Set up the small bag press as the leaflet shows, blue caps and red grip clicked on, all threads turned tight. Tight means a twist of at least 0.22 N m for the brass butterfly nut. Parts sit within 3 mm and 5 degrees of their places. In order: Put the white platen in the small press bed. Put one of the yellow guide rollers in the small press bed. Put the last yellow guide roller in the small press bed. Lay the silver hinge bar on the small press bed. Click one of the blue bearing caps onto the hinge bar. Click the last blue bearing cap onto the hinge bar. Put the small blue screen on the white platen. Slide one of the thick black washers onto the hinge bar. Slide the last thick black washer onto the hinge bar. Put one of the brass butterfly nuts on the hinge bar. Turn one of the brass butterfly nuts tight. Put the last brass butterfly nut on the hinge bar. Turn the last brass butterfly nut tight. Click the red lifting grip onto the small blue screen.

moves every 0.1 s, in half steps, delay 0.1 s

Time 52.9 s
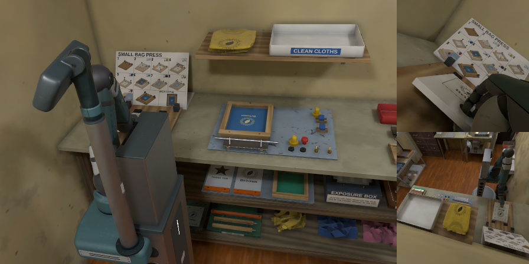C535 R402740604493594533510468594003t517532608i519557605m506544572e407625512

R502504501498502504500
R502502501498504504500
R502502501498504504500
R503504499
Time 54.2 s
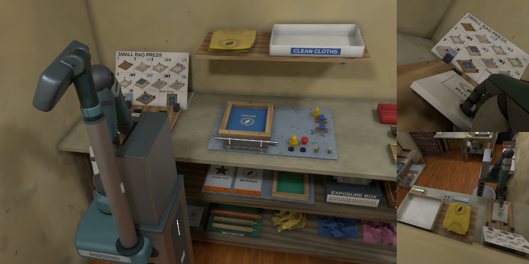C535 R403742603490594532515470594005t516531609i519558606m506544573e407626514

R498512495492502503500t502499498i499506503
R499512497492500503500t502501497i499506503
R499512497490500502500t502501496
R497512496490500502500t502502495i498506504
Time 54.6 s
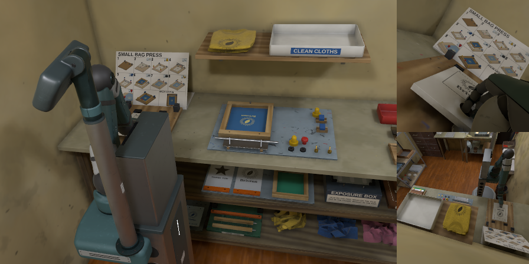C535 R403744602488595529517473595010t517528609i519561606m506544574e407626515

R498512495490500502500t502503494i498507504
R497512494487502503500i498507505
R497512494t502504493
R497510494486502502500t502504494i498506505
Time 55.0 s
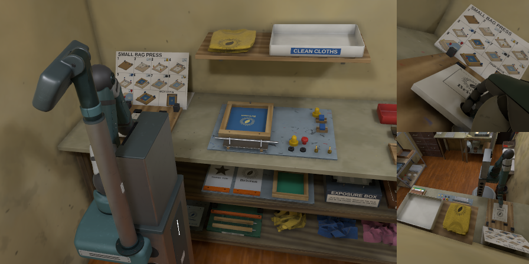C535 R403746601488596527517476595011t516527609i519562605m506544574e407627515

R496510491483502502500t502507495i499501503m500500499
R497510489482502504500t502510494i500497501m500500497
R497512489482502504500t503513491i501493499
R495512488482502504500m500500497
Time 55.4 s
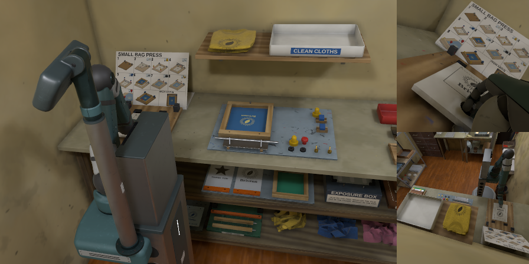C535 R402746600488596524518478596010t516529610i519563604m506544573e407626515

R495510488482502504500t502511491i500494500m500500497
R494512486481502502500m500500497
R494512486483500502500
Rm500500497
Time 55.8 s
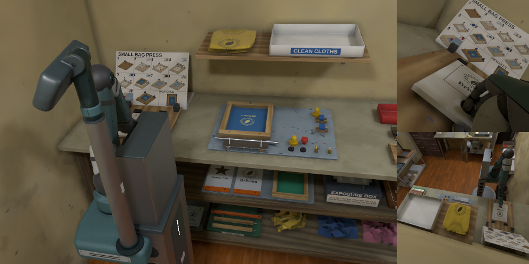C535 R402746600487597521519482596008t516531611i519564603m506544569e407626514

hold
Rt503510491i500494501m500500497
Rt503509491m500500497
hold
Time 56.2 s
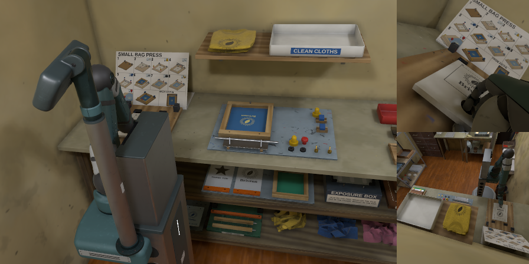C535 R402746600487597521519482597008t516531611i519564603m506544566e407626514

Rm500501498
hold
Rt503509492
R495510488490500502500t503506494i500496502m500500502
R495510488495500502500t502500494i499500503m500499507
R497508489496502503500t502495497i499503504m500499507
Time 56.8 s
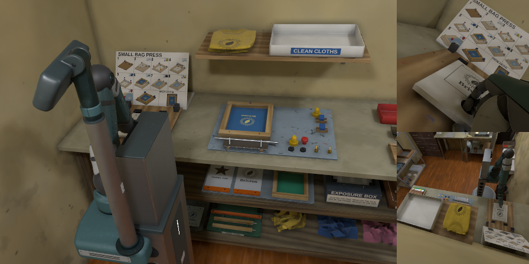C535 R402746600487597521519481596008t516531611i519564604m506545564e407626514

R496506491499502502500t502494497m500500506
R496502498504500502500t501495499i499502502m500500505
R497500501506500501500t500496498i499501500
R498500499509500500500
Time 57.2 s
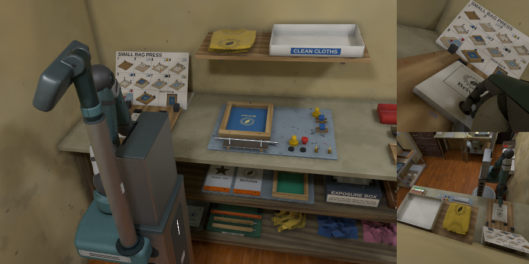C535 R402746599486596524519478596013t517527607i517567608m506544572e407626514

R500498500509500500500m500500501
R500500500509500500500
R500500500512500499500
R500500500512500499500t500499500
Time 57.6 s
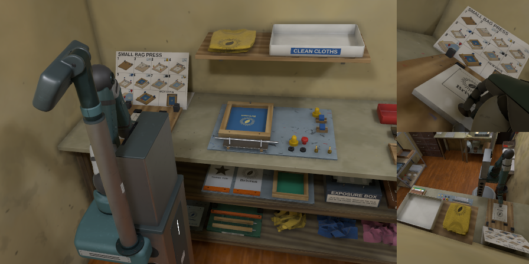C535 R402746599486594530519473594015t517525605i517568608m506544574e407626515

R500502500510500498500
hold
hold
Rt500500501
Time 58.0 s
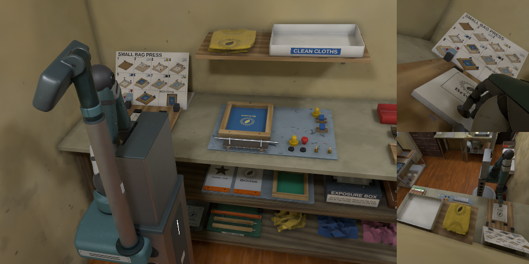C535 R402745599487593535519468593015t517525605i517568608m506544574e407627516

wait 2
R501486503t499495502i499504500
R502464501504500500500t499494502
R501440498t500496501i500503500
R501428498504500500500t500500499i500501500
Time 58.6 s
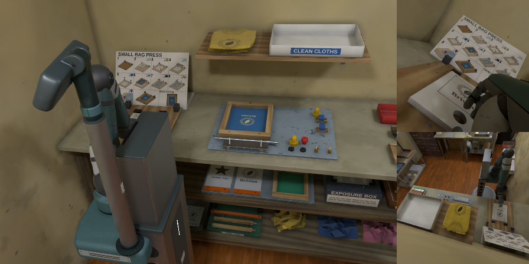C535 R402741599487592536519467592022t516521607i517571608m506544574e407625512

R500426500504500500500t500501499
R500430500504500500500
R499440497
R499454497
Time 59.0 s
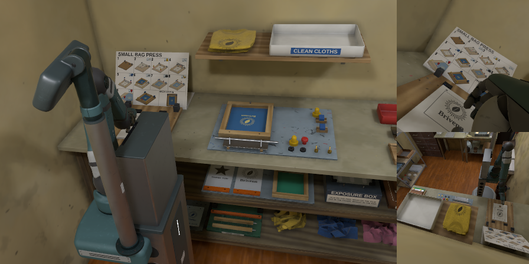C535 R402725599487591539519464591021t516521606i517572608m506544574e407621497

R500474500502500501500
hold
hold
hold
R500500500
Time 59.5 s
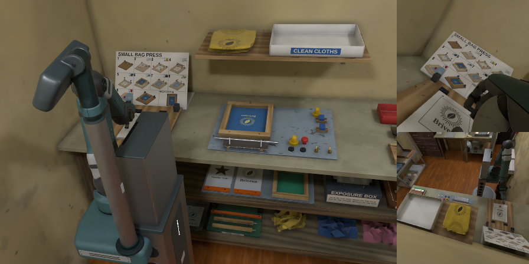C535 R402721599486591539519463591021t516521606i517572608m506544574e407620491

Rt501499504i499504506m500500504
Rt501490513i500514514m499505522
Rt501478517i501526516m498528544
Rt501470512i503528509m498551544
Rt500476504i504516503m499552528
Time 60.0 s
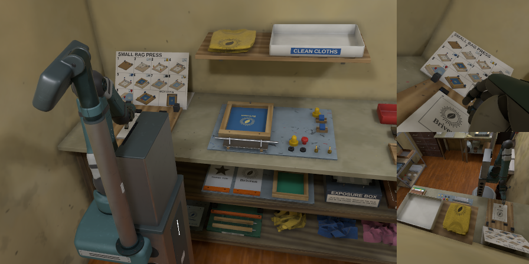C535 R402721599486591539519463591053t518507622i517593624m505556609e407620491

Rt498487499i504508499m500538508
Rt497495499m500519501
hold
hold
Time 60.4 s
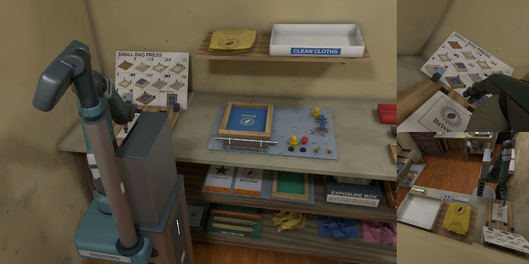C535 R402721599486591539519463591096t516488623i521606624m504605626e407620491

hold
R517498520501504498500t500506502i500491502m500494500
R537498542501508498500t500512502i500483502m500488500
R555498562500510496500t500511501i500484501
R568496573500512496500t500511500i500489500m500489500
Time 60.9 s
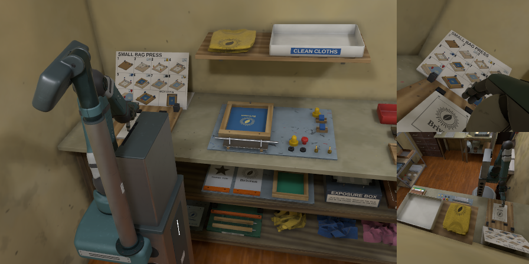C535 R405720603488591540521463590091t515493624i521598626m504600626e407620494

R576496580502512496500t500509500i500490500m500489500
R581496583502512496500t500510500i500488500m500489500
R584496582503512495500t500511500i500489500m500488500
R586496578503512495500t500510500i500490500m500488500
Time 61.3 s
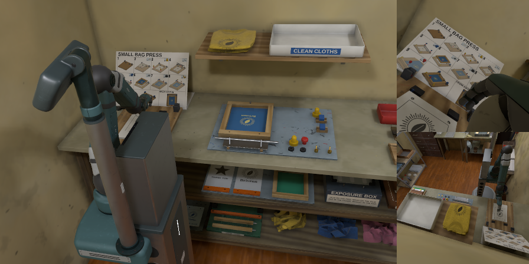C535 R420720619494591541528462588063t515506625i521582626m504586626e410624507

R591498572502512496500t500509500i500495500m500489500
R596498568502512496500t500509500i500496500m500494500
R599498560503512495500t500503499i500495499m500498499
R601498557503512495500t501519496i500485497m500492498
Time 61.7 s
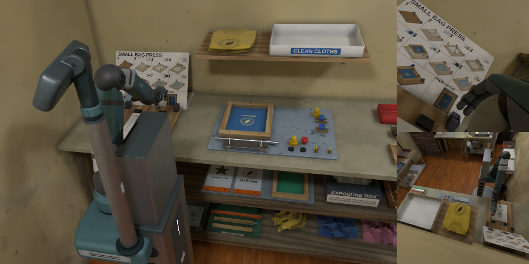C535 R438719635500591542534461586041t515517625i521573626m504573626e416629519

R602498555502512496500t500504499i500497499m500497499
R599498551500512496500t501518496i500492498m500493498
R591500547500510496500t500493502i500509502m500503501
R580500541502508496500
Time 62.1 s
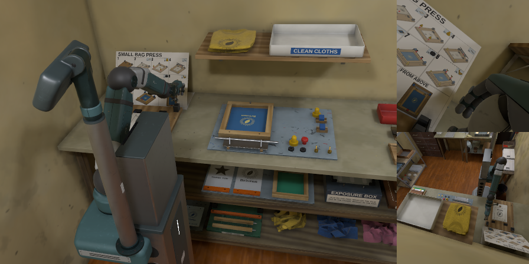C535 R459719646506591542540460582023t516529623i521565624m504568624e423636529

R566500534502506496500t499490502
R551498524502504496500
R529498513501502498500m500501500
hold
